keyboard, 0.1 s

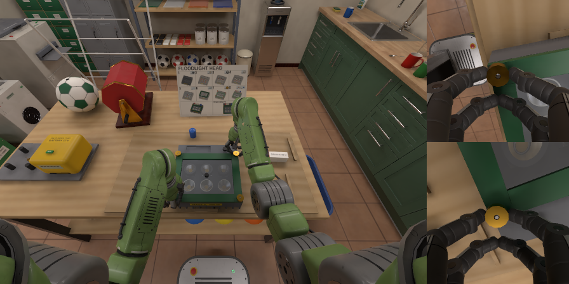R 111 659 471, 0 100 0, -94 0 33, 22, tips 19 -20 147, 18 18 146, -18 6 142, -18 -6 142. L -147 658 244, 0 100 0, 23 0 97, 21, tips 18 19 146, 18 -19 147, -18 -5 142, -18 7 143. Base. Head 0 52. Camera 779, 0 78 62, 100 0 0

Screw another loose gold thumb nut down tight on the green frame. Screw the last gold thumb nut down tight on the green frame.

R> d3 s3 e13 x15 L> a2 s3 e12 x15 thumb 1 1 0
